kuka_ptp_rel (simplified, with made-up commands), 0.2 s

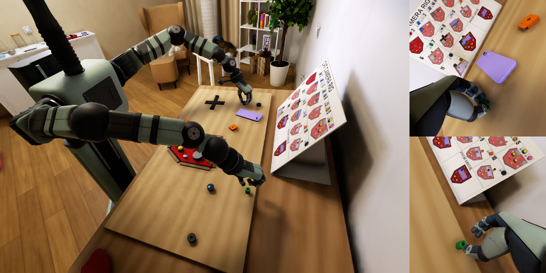R joints 108 7 38 52 24 -20 -42, 705 -107 65, -1 1 -100, 94 34 0, 24, tips 12 21 105, 19 58 106, 6 58 105, -8 33 55. L joints 119 52 28 74 16 -20 -72, 595 409 31, -1 0 -100, -94 34 1, 9, tips 13 -29 104, 19 -50 105, 6 -51 105, -9 -36 48. Torso joints 654. Base. Camera 743 -467 590, -32 68 -66, 94 32 -11

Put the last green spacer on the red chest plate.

R: PTP_REL {A1 0.05, A2 0.02, A3 0.02, A4 0.13, A5 0.02, A6 0.07, A7 0.03}
R: GRIP(24.9)
L: GRIP(0.0)
L: SET_thumb({thumb_x 0.0, thumb_y 0.9, thumb_z 0.5})
